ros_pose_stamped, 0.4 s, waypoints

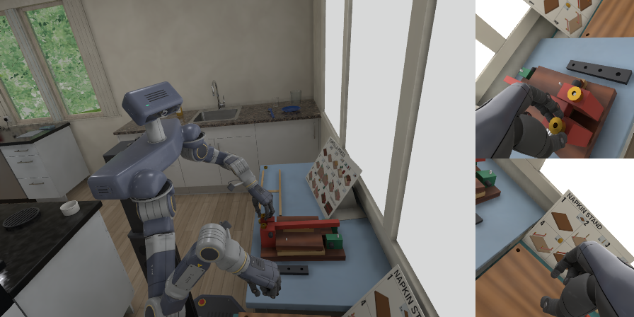R 414 -359 242, 0 0 -100, 99 17 0, 18, tips 15 24 125, 16 69 125, 7 44 74, -10 40 66, -22 39 59. L 374 93 142, -1 0 -100, -86 52 1, 20, tips 15 -31 125, 24 -66 126, 7 -68 125, -10 -40 65, -21 -39 59. Base. Camera 487 -846 887, -18 88 -43, 98 13 -13
right_pose: {position: {x: 0.4136, y: -0.3587, z: 0.2423}, orientation: {x: 0.643, y: 0.766, z: -0.001, w: 0.001}}
right_gripper: {position: 0.0178}
right_thumb: {thumb_x: 0.0150, thumb_y: 0.0236, thumb_z: 0.1248}
right_index: {index_x: 0.0156, index_y: 0.0691, index_z: 0.1254}
right_middle: {middle_x: 0.0066, middle_y: 0.0437, middle_z: 0.0738}
right_ring: {ring_x: -0.0099, ring_y: 0.0400, ring_z: 0.0657}
right_little: {little_x: -0.0216, little_y: 0.0391, little_z: 0.0590}
left_pose: {position: {x: 0.3744, y: 0.0932, z: 0.1423}, orientation: {x: 0.492, y: -0.870, z: -0.004, w: 0.003}}
left_gripper: {position: 0.0204}
left_thumb: {thumb_x: 0.0152, thumb_y: -0.0314, thumb_z: 0.1246}
left_index: {index_x: 0.0245, index_y: -0.0658, index_z: 0.1261}
left_middle: {middle_x: 0.0068, middle_y: -0.0679, middle_z: 0.1255}
left_ring: {ring_x: -0.0096, ring_y: -0.0403, ring_z: 0.0653}
left_little: {little_x: -0.0210, little_y: -0.0389, little_z: 0.0590}
base: {forward: 0.0000, left: 0.0000, turn_left: 0.000}

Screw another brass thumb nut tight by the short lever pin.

right_pose: {position: {x: 0.4140, y: -0.3589, z: 0.2421}, orientation: {x: 0.643, y: 0.766, z: -0.001, w: 0.001}}
right_gripper: {position: 0.0177}
right_thumb: {thumb_x: 0.0152, thumb_y: 0.0228, thumb_z: 0.1248}
right_index: {index_x: 0.0155, index_y: 0.0690, index_z: 0.1254}
right_middle: {middle_x: 0.0065, middle_y: 0.0439, middle_z: 0.0739}
right_ring: {ring_x: -0.0099, ring_y: 0.0399, ring_z: 0.0657}
right_little: {little_x: -0.0214, little_y: 0.0391, little_z: 0.0590}
left_pose: {position: {x: 0.3765, y: 0.0950, z: 0.1419}, orientation: {x: 0.412, y: -0.911, z: -0.004, w: 0.001}}
left_gripper: {position: 0.0035}
left_thumb: {thumb_x: 0.0157, thumb_y: -0.0391, thumb_z: 0.1228}
left_index: {index_x: 0.0229, index_y: -0.0603, index_z: 0.1250}
left_middle: {middle_x: 0.0063, middle_y: -0.0636, middle_z: 0.1242}
left_ring: {ring_x: -0.0097, ring_y: -0.0404, ring_z: 0.0626}
left_little: {little_x: -0.0210, little_y: -0.0389, little_z: 0.0572}
base: {forward: 0.0000, left: 0.0001, turn_left: 0.000}
